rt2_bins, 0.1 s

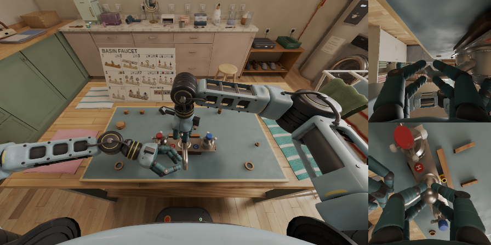R 399 0 118, 0 0 -100, 93 -36 0, 5, tips 20 -11 129, 19 10 130, -19 13 130, -19 -13 130. L 290 30 99, -14 -89 -44, 99 -15 0, 11, tips 19 13 131, 19 -14 131, -19 -14 131, -19 14 131. Base. Head 0 51. Camera 130 1 535, 63 0 -78, 0 -100 0

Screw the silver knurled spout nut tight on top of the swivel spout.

0 128 128 128 128 128 90 255 128 128 128 128 128 127 128 128 128 128 129 127 128 128 128 128 128 128 228 128 128 128 128 128 128 128 128 128 128 128 128 128 128 128 128 128
